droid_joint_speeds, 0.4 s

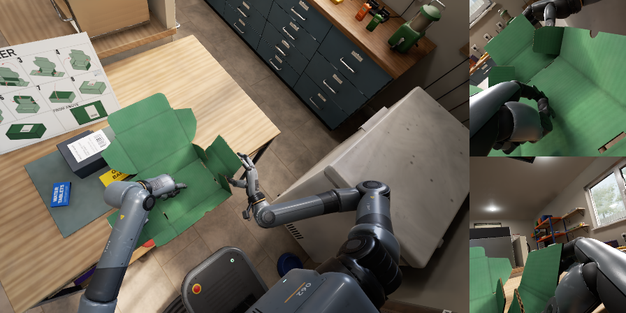R joints 10 67 -60 134 123 79 -28, 484 -203 872, 88 29 -38, 47 -67 57, 73, tips 17 4 124, 28 93 125, 6 94 125, -17 93 121. L joints 35 37 -42 98 78 -66 -42, 534 31 807, 0 -8 -100, -5 100 -8, 0, tips 35 -77 94, 30 -110 121, 6 -40 64, -13 -38 59. Torso joints 625. Base. Camera 310 90 1645, 23 -38 -89, -57 -80 20

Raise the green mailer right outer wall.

[0.03, 0.15, -0.19, -0.16, -0.64, -0.29, 0.17, 0.78, 0.005, 0.065, -0.014, -0.003, -0.044, -0.006, 0.000, -0.031, -0.004, 0.001, -0.013, 0.000, 0.00, 0.00, 0.00, 0.00, 0.00, 0.00, 0.00, 1.00, 0.000, 0.000, 0.000, 0.000, 0.000, 0.000, 0.000, 0.000, 0.000, 0.000, 0.000, 0.000, 0.000, 0.000, 0.000, 0.000]
